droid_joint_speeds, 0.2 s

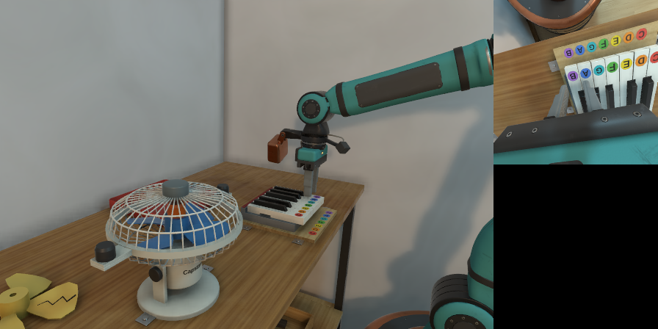R joints 12 -18 126 0 72 -1, 452 -79 65, 0 1 -100, 19 98 1, 29. Camera 344 803 373, 30 -91 -27, -95 -32 2

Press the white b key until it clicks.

[-0.03, 0.00, -0.02, -0.04, 0.02, 0.03, 0.74]
